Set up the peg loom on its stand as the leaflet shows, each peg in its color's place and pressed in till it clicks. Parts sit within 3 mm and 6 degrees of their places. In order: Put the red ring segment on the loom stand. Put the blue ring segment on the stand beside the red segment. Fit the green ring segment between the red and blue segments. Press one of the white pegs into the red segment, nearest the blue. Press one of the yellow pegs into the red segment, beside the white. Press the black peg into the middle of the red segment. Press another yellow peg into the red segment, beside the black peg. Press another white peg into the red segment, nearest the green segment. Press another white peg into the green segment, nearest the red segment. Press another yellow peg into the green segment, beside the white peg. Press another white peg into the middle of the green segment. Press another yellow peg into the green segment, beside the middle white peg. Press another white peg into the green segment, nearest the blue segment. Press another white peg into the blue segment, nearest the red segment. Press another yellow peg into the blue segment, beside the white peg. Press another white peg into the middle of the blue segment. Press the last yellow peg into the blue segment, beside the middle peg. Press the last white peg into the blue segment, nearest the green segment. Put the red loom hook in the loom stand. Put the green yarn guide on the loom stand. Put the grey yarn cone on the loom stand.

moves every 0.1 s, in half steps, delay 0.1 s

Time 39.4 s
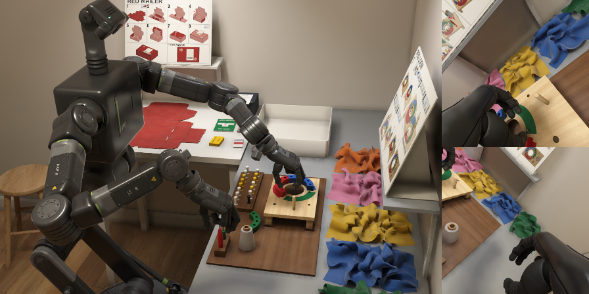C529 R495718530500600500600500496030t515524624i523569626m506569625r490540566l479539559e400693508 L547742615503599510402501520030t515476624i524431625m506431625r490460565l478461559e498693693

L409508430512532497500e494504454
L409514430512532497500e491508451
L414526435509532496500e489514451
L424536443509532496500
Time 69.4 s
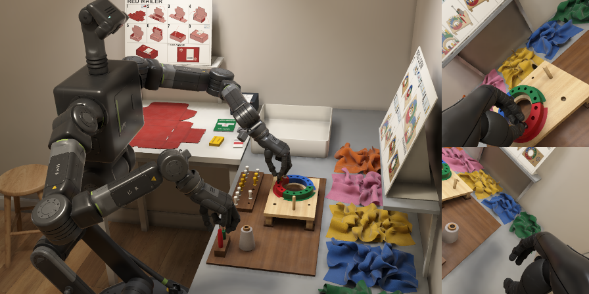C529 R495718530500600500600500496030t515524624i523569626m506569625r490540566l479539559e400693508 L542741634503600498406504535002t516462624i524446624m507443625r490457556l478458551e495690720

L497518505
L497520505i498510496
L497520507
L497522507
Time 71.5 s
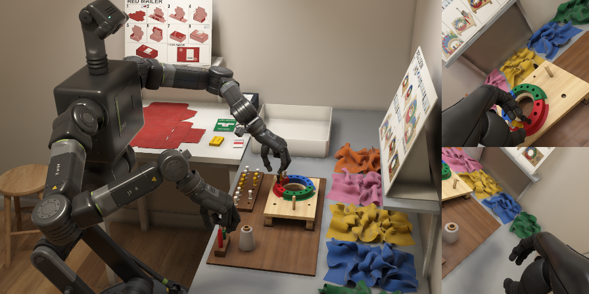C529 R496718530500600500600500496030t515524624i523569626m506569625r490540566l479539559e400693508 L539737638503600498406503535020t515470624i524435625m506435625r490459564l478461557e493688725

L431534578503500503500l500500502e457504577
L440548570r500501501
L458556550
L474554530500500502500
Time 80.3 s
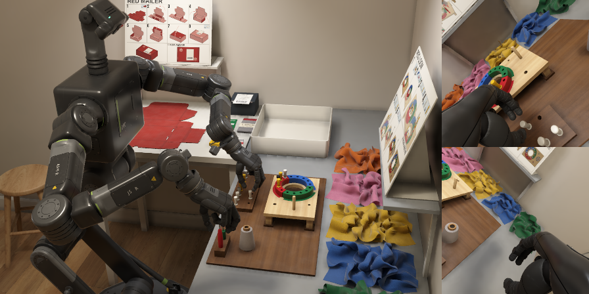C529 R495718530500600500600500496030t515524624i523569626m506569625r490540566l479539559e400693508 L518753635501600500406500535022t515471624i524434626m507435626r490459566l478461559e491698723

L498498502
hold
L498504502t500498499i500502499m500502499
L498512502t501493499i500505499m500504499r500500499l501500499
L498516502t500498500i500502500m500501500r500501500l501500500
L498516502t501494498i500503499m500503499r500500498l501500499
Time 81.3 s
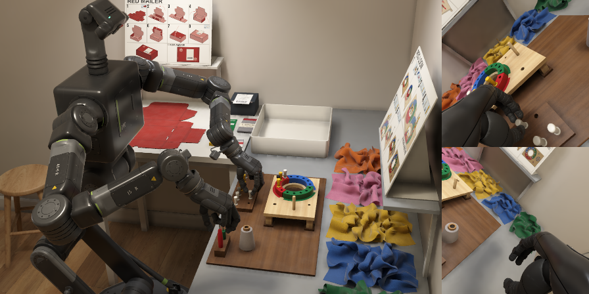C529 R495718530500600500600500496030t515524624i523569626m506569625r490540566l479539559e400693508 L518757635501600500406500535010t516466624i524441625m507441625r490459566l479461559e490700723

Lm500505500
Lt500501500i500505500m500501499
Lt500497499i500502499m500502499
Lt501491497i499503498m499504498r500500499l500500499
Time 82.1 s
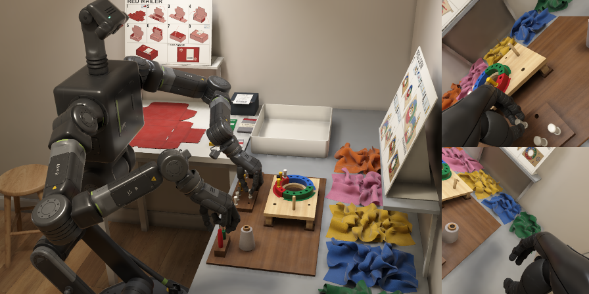C529 R495718530500600500600500496030t515524624i523569626m506569625r490540566l479539559e400693508 L518755635500600500406500535003t515463624i524445626m506444625r490460564l479461557e490699723

L506434499l501500498
L521420493r500500497l500500498
L542416485r500500497l500500498
L562426476500500498500
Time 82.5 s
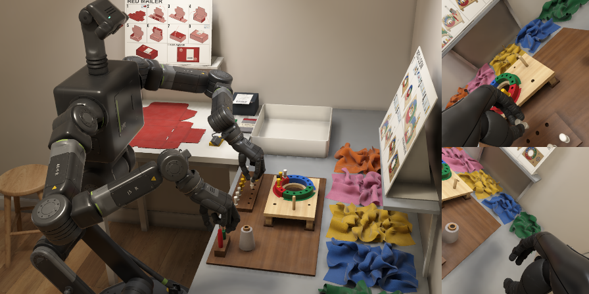C529 R495718530500600500600500496030t515524624i523569626m506569625r490540566l479539559e400693508 L521741634500600499406501535003t515463624i524445626m506444625r490460561l479460555e493693723

L576448471r500499497l500499498
L579466468e519474457
L575482469t500490497r500499498l500499498
L564498476t500488496i499507497r500499498
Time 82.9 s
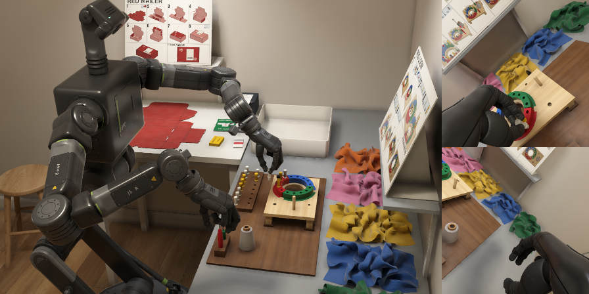C529 R496718530500600500600500496030t515524624i523569626m506569625r490540566l479539559e400693508 L537732627501600500406501535003t515463624i524445626m506444625r490459558l479459552e497687716

L542512485497500497500t501486495m500507497l500499499
L521518493t501485495i498508497r500499499
L506516501r499498499
L498508502m499508496
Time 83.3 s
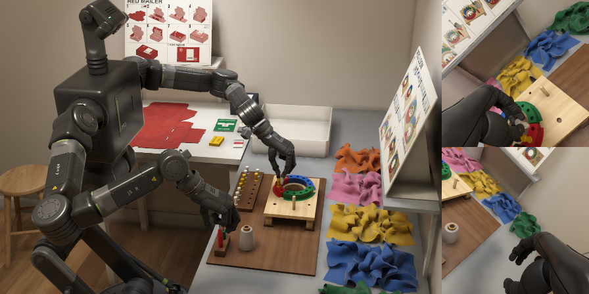C529 R496718530500600500600500496030t515524624i523569626m506569625r490540566l479539559e400693508 L545734624502600499406502535003t515463624i524446625m507444625r490458556l478458551e498687710

hold
L498498502
Lt501488496i498507497m500507497
L498498502t500490497i499506498m500505498
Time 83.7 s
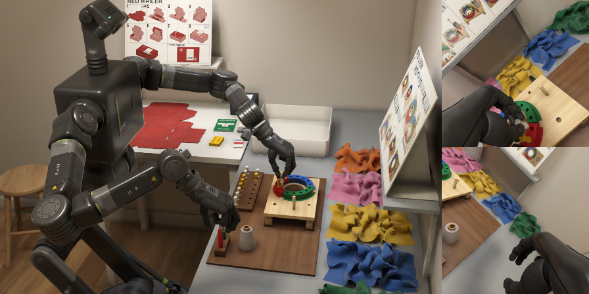C529 R495718530500600500600500496030t515524624i523569626m506569625r490540566l479539559e400693508 L544735624502600499406502535003t515463624i524445625m506445625r489457556l478458551e498688710

L498506502502500500500
L498514500
L498516500
L498512502
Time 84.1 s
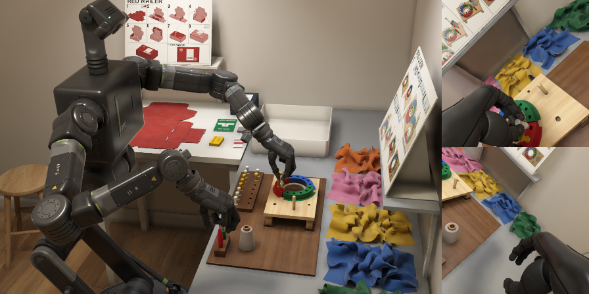C529 R495718530500600500600500496030t515524624i523569626m506569625r490540566l479539559e400693508 L544737624502600500406502535003t515463624i524446625m506444626r489457556l478458551e498688709

L498510502
L498508502
L498506502
L498506502
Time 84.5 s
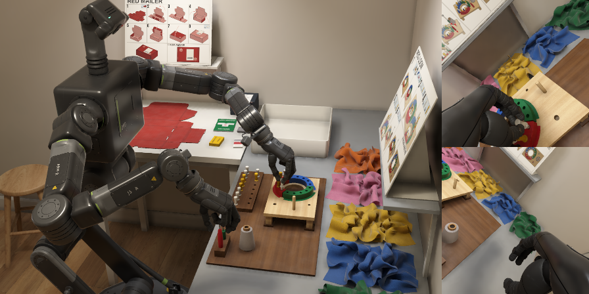C529 R496718530500600500600500496030t515524624i523569626m506569625r490540566l479539559e400693508 L544739624502600500406502535003t515463624i524446625m506444626r489457556l478458551e498690709

L498506502
L498506502
Lt502489496m500506497
L498504502t502487496i498506498m500507497
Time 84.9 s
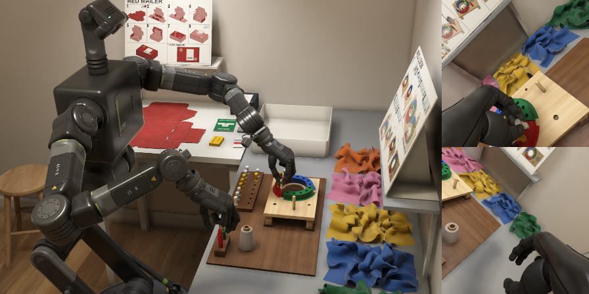C529 R495718530500600500600500496030t515524624i523569626m506569625r490540566l479539559e400693508 L544740624502600500406502535003t514463624i524446625m506444625r489457556l478458551e497690709

Lt502486495i498507497
Lt502485495i498508497m499508497
hold
L497506503t502480492i497510496m499510495
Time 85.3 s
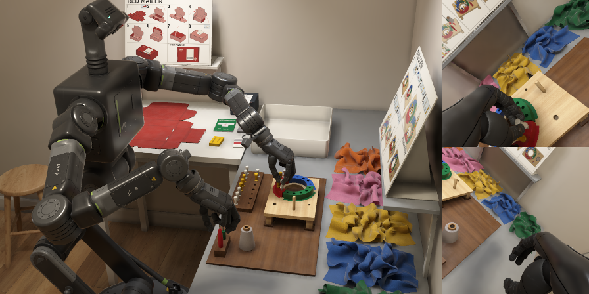C529 R495718530500600500600500496030t515524624i523569626m506569625r490540566l479539559e400693508 L545741624502600499406502535003t515463624i524446625m506445625r489457556l478458551e497690709

L497510505t503479491i497511495m499510494
L497516505t503478491
L499518504
L497520505
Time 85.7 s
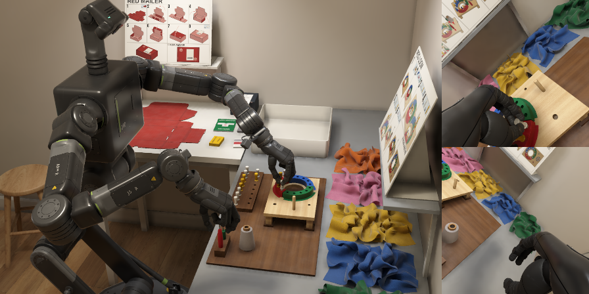C529 R495718530500600500600500496030t515524624i523569626m506569625r490540566l479539559e400693508 L544742624503600499406503535001t515461624i524446625m505445625r489457556l478458551e497691709

L497522505
L497520507
Lt502480492
hold
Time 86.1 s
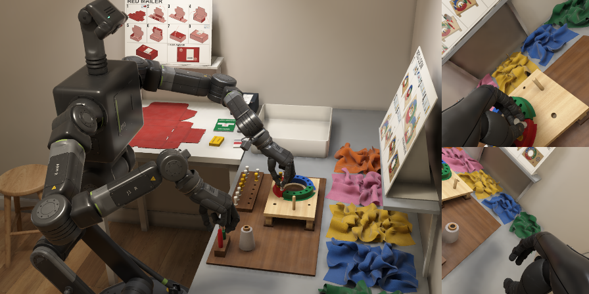C529 R495718530500600500600500496030t515524624i523569626m506569625r490540566l479539559e400693508 L544743624503600499406503535000t515461624i524447625m505445624r489457556l478458551e497692709

hold
L499506504t501490497i498505498m500505498
L499502504t501500500i500501500m500501500e503492497
L498500502t500501500i500499500m500499500
Lt500501500i500499500m500499500
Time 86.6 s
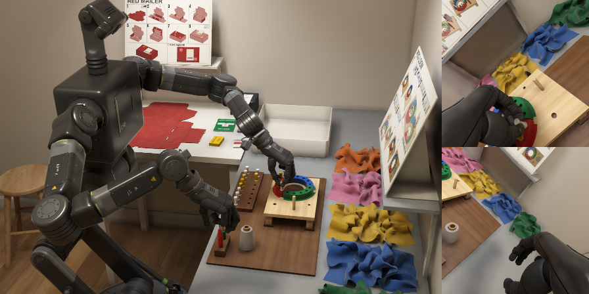C529 R495718530500600500600500496030t515524624i523569626m506569625r490540566l479539559e400693508 L544743624503600500406503535003t515463624i524445625m505444625r489457556l478458551e497691709

L498500502t500501500i500498500m500498500
Lt500502500i500497500m500497500
L498496502t500507500i500491500m500492500r500502504l501502502
L498492502t500507500i500490500m501491500r500501503l500501503
L498480502t500505500i499493500m501495500r500502507l501502506
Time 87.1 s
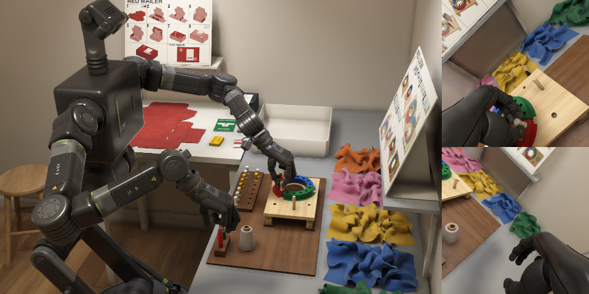C529 R496718530500600500600500496030t515524624i523569626m506569625r490540566l479539559e400693508 L544743624502600500406502535010t515466624i524441625m505440625r490457556l478458551e497691709

L497472503i499498500r500500504l500500504
L479464505r500500504l500501502
L456466505500500502500t500501500m501500500r500500502l500500502
L426480506r500500502
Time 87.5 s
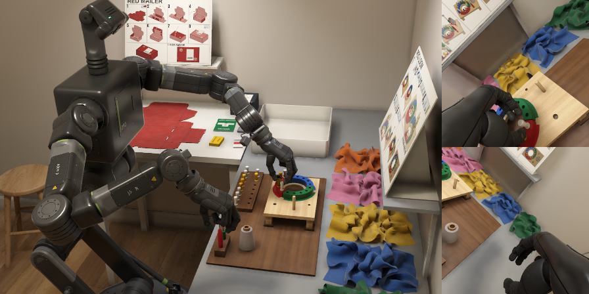C529 R496718530500600500600500496030t515524624i523569626m506569625r490540566l479539559e400693508 L543738624502600500406502535021t515471624i523435625m506435625r490458562l478460557e498689710

L403498507r500500502
L393516509l501500501e493512516
L395526508500500502500r500501501l501500501e492518510
L403536507i500499500
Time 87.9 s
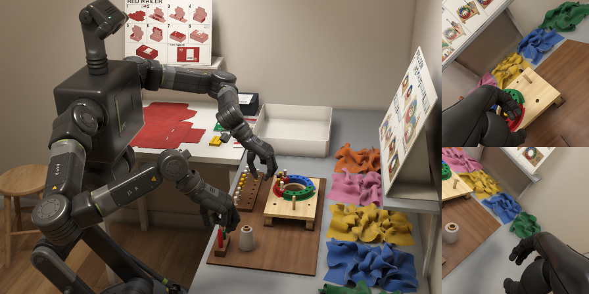C529 R495718530500600500600500496030t515524624i523569626m506569625r490540566l479539559e400693508 L525737625502600500406502535021t515471624i523435625m507435625r490458565l478460558e496690714

L413544507r500501501l500501501
L435550504
L458550503500502502500
L480540502
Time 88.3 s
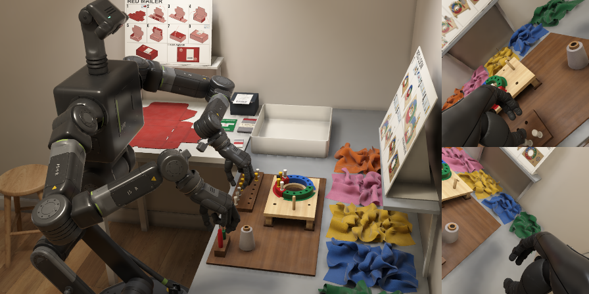C529 R495718530500600500600500496030t515524624i523569626m506569625r490540566l479539559e400693508 L508746626501600500406501535022t515471624i523434625m507435625r490460566l478461559e494697714

L493528504500500502500
L498514502
hold
hold
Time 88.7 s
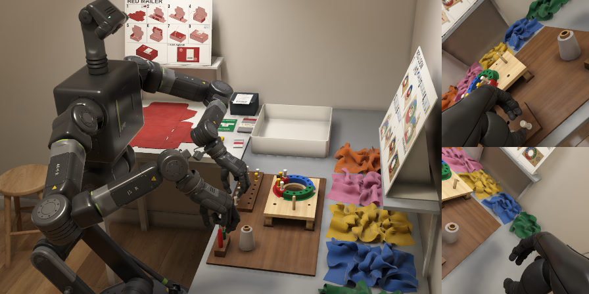C529 R495718530500600500600500496030t515524624i523569626m506569625r490540566l479539559e400693508 L505752626500600500406500535022t515471624i523434625m507435625r490460566l478461560e492701714

hold
L500508502i500501500e502498498
L500516500t500496499m500501500
L500518500t500499500
L500514500t500499500m500500501
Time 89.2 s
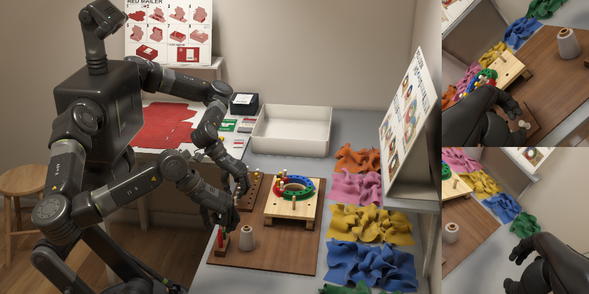C529 R495718530500600500600500496030t515524624i523569626m506569625r490540566l479539559e400693508 L506754626500600500406500535021t515471624i523435625m507435625r490460566l478461560e492701714

L500510502t500495499i500502499m500502499r500500499l501499499
L498508502t500497500i500504500m500504500r501500500l501500500
Lr500500501
Lt500499501m500503501r500500501
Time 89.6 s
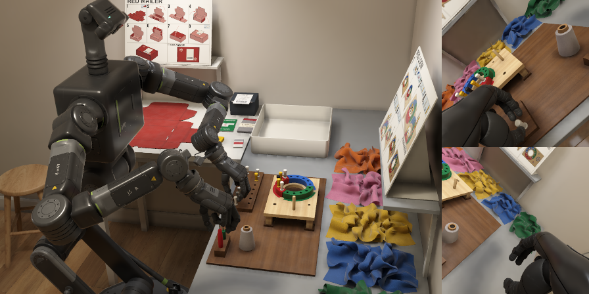C529 R495718530500600500600500496030t515524624i523569626m506569625r490540566l479539559e400693508 L506757626500600500406500535015t515467623i523437625m507437624r490460565l479461559e492702714

Lt500498501i500504501m500504501
Li500504500m500504500
Lt500496500i500505500m500505500
L500496502t500495500i500506500m500506500
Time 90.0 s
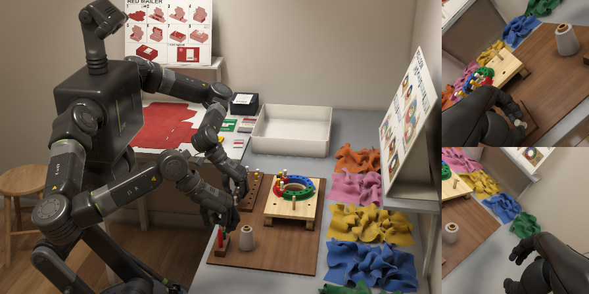C529 R495718530500600500600500496030t515524624i523569626m506569625r490540566l479539559e400693508 L506757626500600500406500535009t515466625i523441626m507442626r490460566l479461560e492702714

L500488502t499500500i500505500m500501500
L500476502i500506500
L503458503500494500500t500491497i499502498m499505497r500500499
L513442501500486498500t502484495i499503498m499508497r500500497l500500498
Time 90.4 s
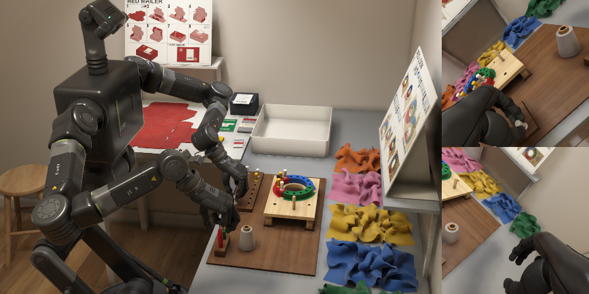C529 R495718530500600500600500496030t515524624i523569626m506569625r490540566l479539559e400693508 L506755626500600500406500535007t515466625i524446626m507443626r490460566l479461560e492702714

L534428497500482498500l501500497e519466482
L558426492500482500500t502487496i499504498r500500497e522458477
L577432489500482500500t500489497i499506498r500500497l501499497e521458475
L588442489500480498500r500500497e518464471
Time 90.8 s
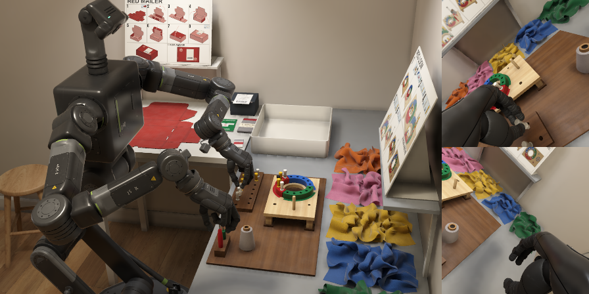C529 R495718530500600500600500496030t515524624i523569626m506569625r490540566l479539559e400693508 L512742625501600500403501525003t516463624i524445626m506444626r490460563l479461557e495695711

L594450490500480498500m500507496r500500497l500500498
L596458487500482498500t499489496r500500497l500500498
L596470489500482498500t499488496m500508496l500500498
L592482490500480498500t499486495r500499497l500499498
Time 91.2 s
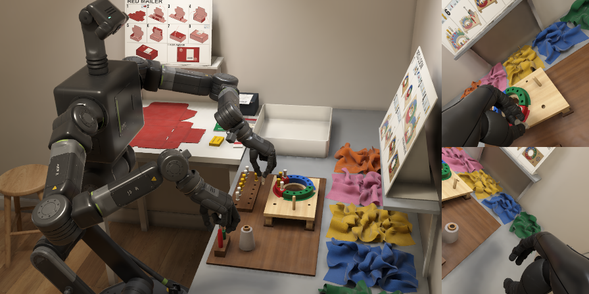C529 R496718530500600500600500496030t515524624i523569626m506569625r490540566l479539559e400693508 L532732622501600500401501511003t516463625i524446625m506444626r490460560l479461554e499689704

L574500492499480496500t500485494i498506497m499509496l500499498e505490458
L554516494499482496500t500484494i498507497
L526524498499486496500r499499499l500499499
L508524500500492498500t499487496i499506498l500499499
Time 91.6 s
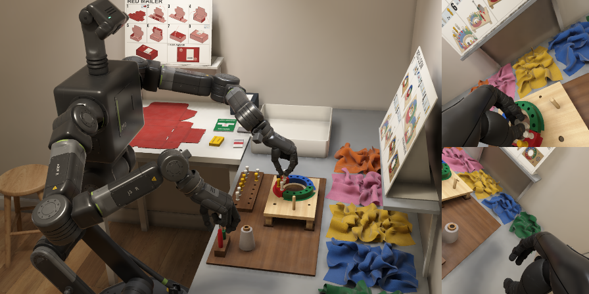C529 R496718530500600500600500496030t515524624i523569626m506569625r490540566l479539559e400693508 L547731620502600500400502498002t516462624i524446625m506444626r490459557l479460552e500687696

L498514502t499490497i499505499m500507497r500499499
Li499505498r500499499
hold
Lr500499499
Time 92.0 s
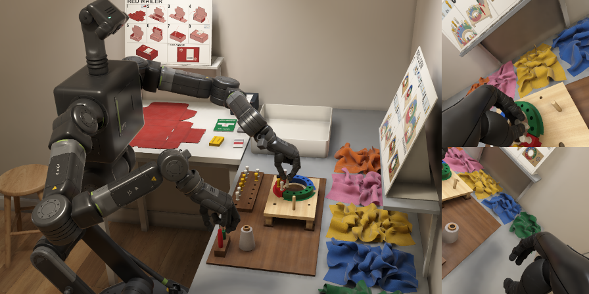C529 R495718530500600500600500496030t515524624i523569626m506569625r490540566l479539559e400693508 L549735620502600500400502494003t516463625i524446626m506444626r490458556l478459551e499689695

hold
L498504500502500498500
L498512500505500497500
L498516498505500497500
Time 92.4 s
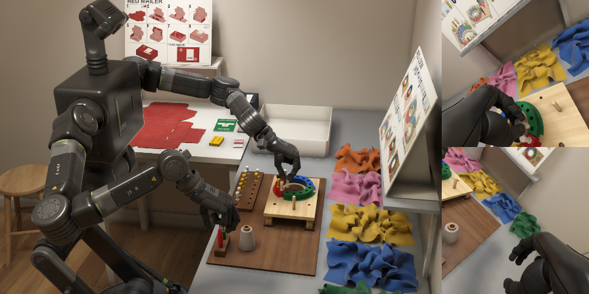C529 R495718530500600500600500496030t515524624i523569626m506569625r490540566l479539559e400693508 L549735620503600501400503494003t516463625i524447625m507444626r490457556l478459551e499689695

L498514500
L498512502
L498510502t498489496i498504499
L498508502
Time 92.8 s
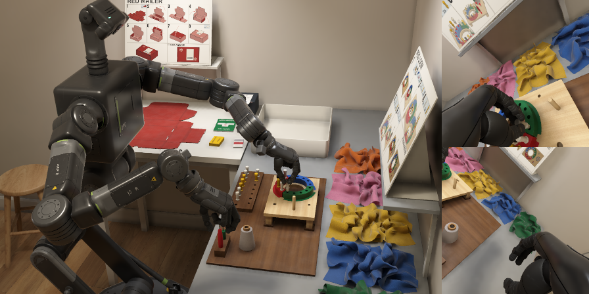C529 R496718530500600500600500496030t515524624i523569626m506569625r490540566l479539559e400693508 L549739619504600503400505495003t516463625i524447625m507444626r490457556l478459551e499690693

L498506502
L498506502
L498506502
L498506502
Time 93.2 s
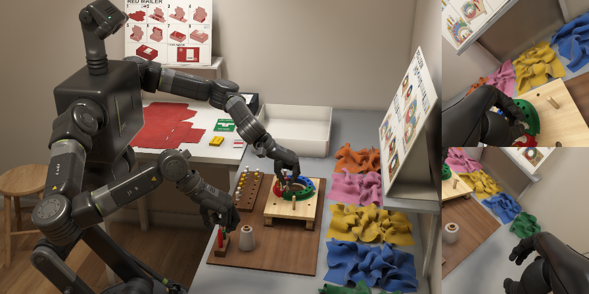C529 R495718530500600500600500496030t515524624i523569626m506569625r490540566l479539559e400693508 L549740619504600503400505494003t515463624i523446626m507444626r490457556l478459551e498691693

Lt499487496i499505498m499508496
Lt499485495i499506498m499509496
Lt500484494i499506497m499510495
hold
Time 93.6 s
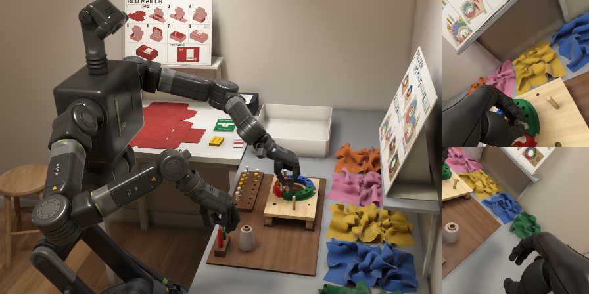C529 R495718530500600500600500496030t515524624i523569626m506569625r490540566l479539559e400693508 L549741619505600503400505494003t515463624i524447625m506444626r490457556l478459551e498692693

Lt500482493i498507497m500511495
L498508502t500479491i498509496m499513493
L498514502t500478491
L497518503
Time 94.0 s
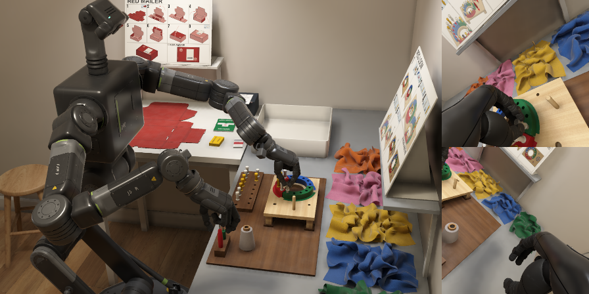C529 R495718530500600500600500496030t515524624i523569626m506569625r490540566l479539559e400693508 L549741619505600503400505494002t516462624i524447625m506444626r490457556l478459551e498692693

L497518505t500480492m500514493
L497520505
L497522505
hold
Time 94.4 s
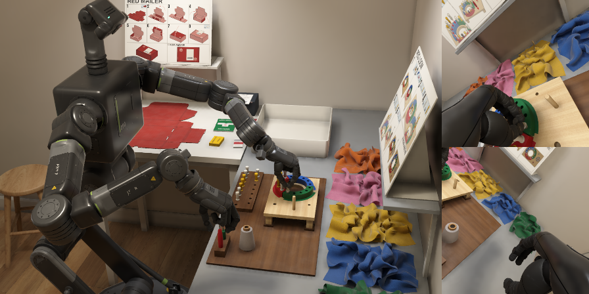C529 R495718530500600500600500496030t515524624i523569626m506569625r490540566l479539559e400693508 L549742619505600503400505495000t516460623i524449624m504444625r490457556l478459551e498693693

hold
Lt499482493i498506498m501515493
hold
hold
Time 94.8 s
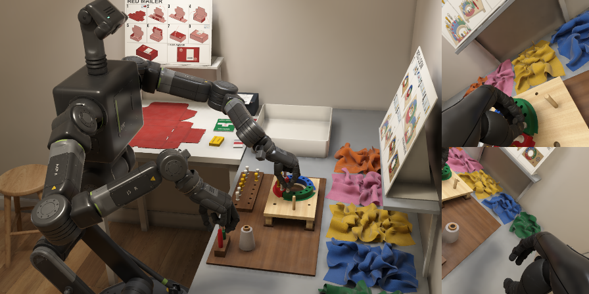C529 R495718530500600500600500496030t515524624i523569626m506569625r490540566l479539559e400693508 L549743619506600503400506495000t516459623i524449624m504444625r490457556l478459551e498693693

L499518504
L499516504t498482492m501515492
L497518505
L497518507t501481492i498507497m503512495
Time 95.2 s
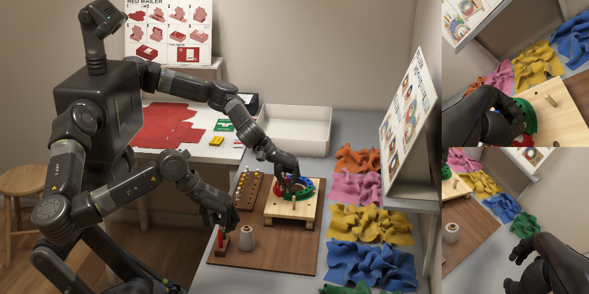C529 R495718530500600500600500496030t515524624i523569626m506569625r490540566l479539559e400693508 L549743619505600503400505495000t516459623i524449624m503445625r490457556l478459551e498693693

Lm504506497
hold
Lm500504498
hold
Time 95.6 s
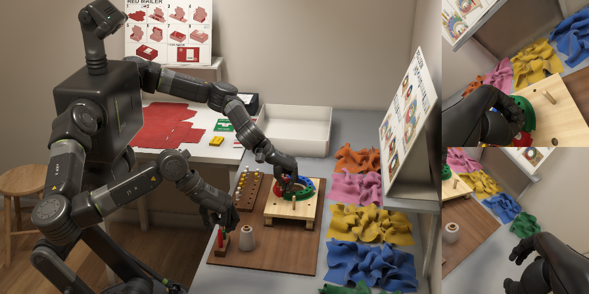C529 R495718530500600500600500496030t515524624i523569626m506569625r490540566l479539559e400693508 L548745620505600503400505495000t517455622i525449624m506452622r490457556l478459551e498694693

hold
L501502504
L498498502
Lt501493497i498503498m501500499r500501502l500501501
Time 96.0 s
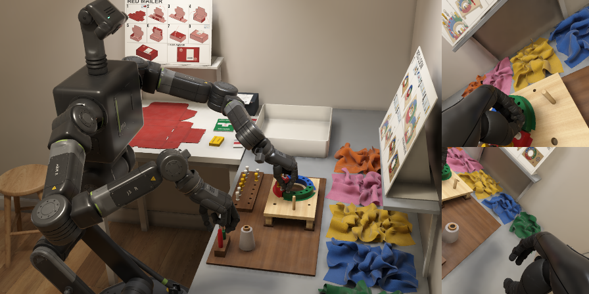C529 R495718530500600500600500496030t515524624i523569626m506569625r490540566l479539559e400693508 L548745620505600503400505495000t516454622i525449624m505452622r490457556l478459551e498694693

Lt500506501i499494500m501491502r500502506l501502505
Lt499515503i500489501m501486503
Lt498516503i500487501m501484503l500501504
Li500488501m501484503r500500502
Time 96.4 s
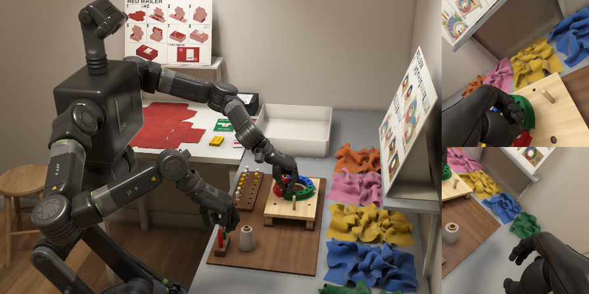C529 R495718530500600500600500496030t515524624i523569626m506569625r490540566l479539559e400693508 L547745620504600503400505495003t516462623i525443624m505446623r490459561l479461555e498694693

Li499490501m502485503r500500502l500500502
Lt500502500i498492501m502487503
L505498503i498497501m502495502r500500502l501500502
L502486502i499502500m500503500r500500502
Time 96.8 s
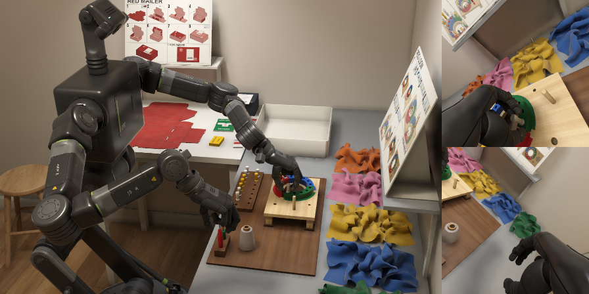C529 R496718530500600500600500496030t515524624i523569626m506569625r490540566l479539559e400693508 L548745620504600503400505494025t515470624i524432625m507429626r490459563l478461557e498694693

L500474500i500504500m499506499r500500502l500500502e507480494
L500464498
L498462502500502500500l500500501
L488462511500508500500m500501500
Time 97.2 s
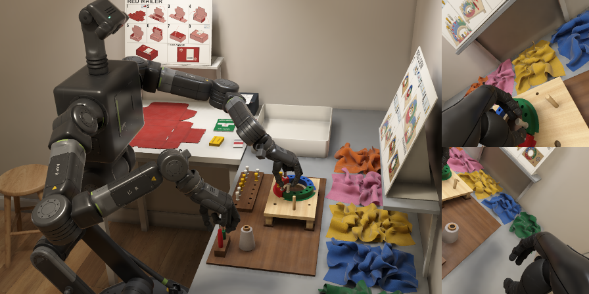C529 R495718530500600500600500496030t515524624i523569626m506569625r490540566l479539559e400693508 L549740619505600503400505495021t515470624i523435625m506435625r490459565l478461559e499691693

L473466524500516502500t500501500
L453478539498526502500i500499500
L437490551498534502500
L430504554498536502500
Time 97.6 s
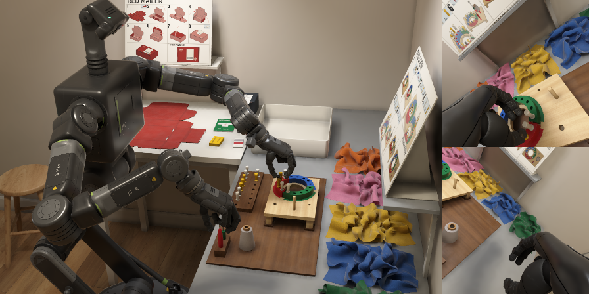C529 R496718530500600500600500496030t515524624i523569626m506569625r490540566l479539559e400693508 L542735624504600502400504508021t515471624i523435625m506435625r490459565l479461559e499689702

L428508555498536502500e479500591
L430514552499536504500e476498587
L431518552499536504500e471498584
L431526552501536504500
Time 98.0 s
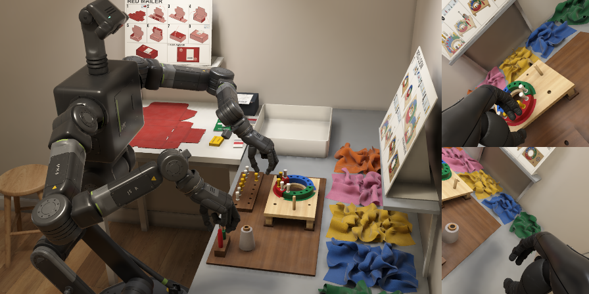C529 R495718530500600500600500496030t515524624i523569626m506569625r490540566l479539559e400693508 L528737635503600501406503533022t515471624i523434625m506435625r490459565l479461559e495689720

L433528551498536502500
L439534548499536504500
L446542544499536504500
L462544531500536502500
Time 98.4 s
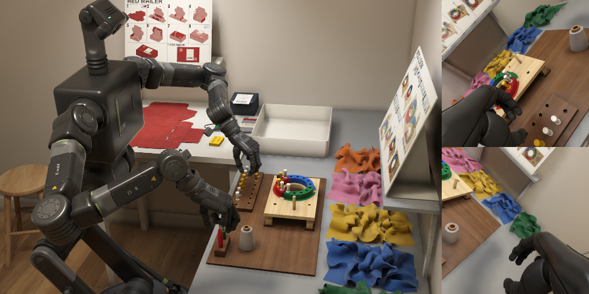C529 R495718530500600500600500496030t515524624i523569626m506569625r490540566l479539559e400693508 L515743645502600500417502556022t515471624i523434625m506435625r490459565l479461559e487690736

L478542519500534502500
L490534508500528502500m500499500
L499522504498520502500
L500510502
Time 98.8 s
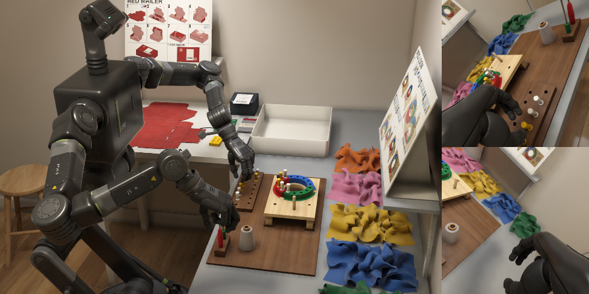C529 R495718530500600500600500496030t515524624i523569626m506569625r490540566l479539559e400693508 L510752648501600500432501573022t515471624i523434625m506435625r490459565l479461559e482691743

L500502502
L500500500500500500500
L500498500
hold
hold
